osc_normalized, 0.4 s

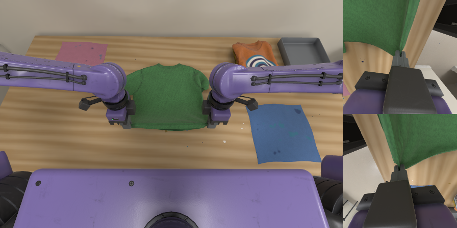R 309 -139 119, -18 0 -98, 98 -1 -18, 4. L 308 156 119, -19 -1 -98, -98 1 19, 4. Base. Head 0 66. Camera 110 0 653, 41 0 -91, 0 -100 0

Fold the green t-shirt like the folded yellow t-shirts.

[0.066, -0.010, 0.123, 0.000, 0.030, 0.002, 0.92, 0.067, 0.012, 0.119, 0.013, 0.026, -0.002, 0.92, 0.000, 0.000, 0.000, 0.000, 0.000]
